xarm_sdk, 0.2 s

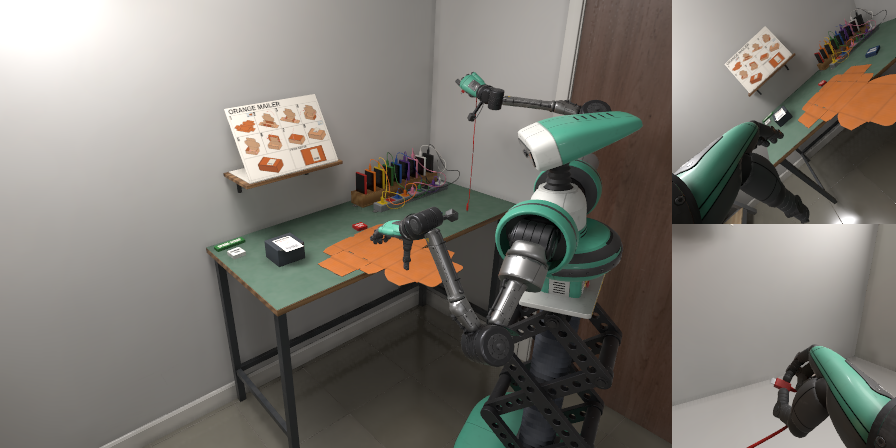R 521 -546 1426, 44 -86 -26, 74 18 64, 2, tips 18 36 106, 18 59 107, 7 46 62, -10 43 56, -22 42 51. L 370 342 1129, 24 -13 -96, -84 46 -27, 96, tips 15 12 123, 21 -106 124, 4 -106 125, -13 -107 122, -28 -104 102. Base. Camera -178 1393 1763, 52 -74 -42, -83 -56 -4
right.set_servo_cartesian([521.5, -546.0, 1425.9, 112.2, 46.0, 43.2])
right.set_gripper_position(13)
right.move_thumb(17.6, 35.7, 105.6)
right.move_index(18.3, 58.9, 107.4)
right.move_middle(6.6, 45.6, 62.2)
right.move_ring(-10.4, 43.0, 55.7)
right.move_little(-22.2, 41.8, 50.9)
left.set_servo_cartesian([369.7, 341.6, 1128.8, -164.3, -0.1, -118.7])
left.set_gripper_position(850)
left.move_thumb(15.1, 12.0, 123.1)
left.move_index(21.1, -105.7, 124.2)
left.move_middle(4.0, -106.2, 125.3)
left.move_ring(-12.5, -106.9, 121.5)
left.move_little(-28.1, -104.4, 102.2)
base.move(0.0, 0.0, 0.0)

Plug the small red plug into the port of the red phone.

right.set_servo_cartesian([526.8, -550.4, 1447.0, 96.5, 45.0, 26.7])
right.set_gripper_position(0)
right.move_thumb(18.6, 45.2, 100.6)
right.move_index(20.3, 49.4, 102.4)
right.move_middle(6.7, 45.1, 62.5)
right.move_ring(-10.7, 42.5, 56.2)
right.move_little(-21.6, 42.1, 51.3)
left.set_servo_cartesian([369.7, 341.6, 1128.8, -164.3, -0.2, -118.7])
base.move(0.0, 0.1, 0.0)
